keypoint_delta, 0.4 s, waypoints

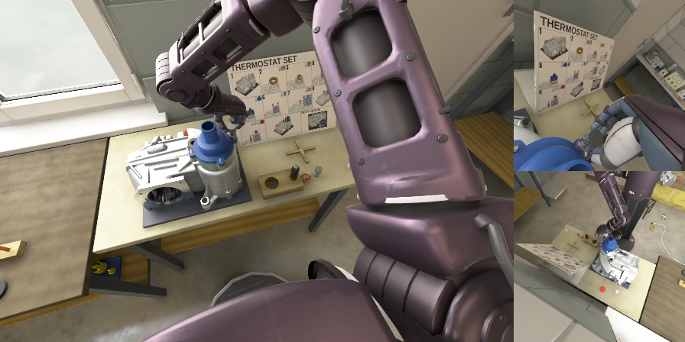R -66 381 391, -1 100 0, 82 0 58, 20, tips 12 22 104, 20 54 105, 5 55 105, -9 36 47, -19 36 42. Base. Head -20 57. Camera 1346, 0 84 55, 100 0 0

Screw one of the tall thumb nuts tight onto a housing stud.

R529501502489500485509500512t500493500i499509500m500508500r500498504l500498503 B500500500
